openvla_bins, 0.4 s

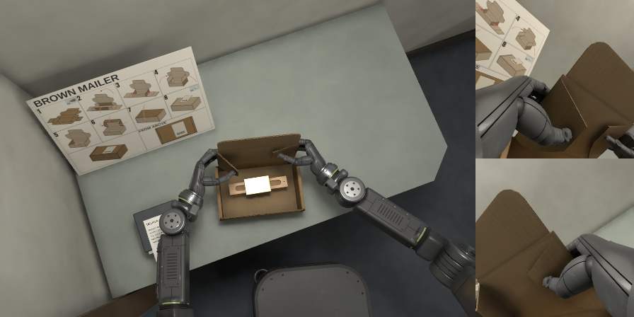R 114 -20 1201, -98 -4 18, 8 -98 18, 4, tips 13 29 104, 17 46 104, 3 45 103, -10 45 101, -24 46 91. L -27 14 1191, 91 -32 24, 37 91 -17, 44, tips 13 -14 104, 18 -72 106, 4 -70 105, -11 -74 103, -23 -74 91. Base. Camera 2092, 1 -19 -98

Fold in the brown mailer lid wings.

128 128 128 128 128 128 0 128 128 128 128 128 128 128 128 128 128 128 128 128 128 128 133 125 128 128 127 123 134 128 124 128 128 130 128 128 129 129 128 133 128 128 133 128 128 128 128
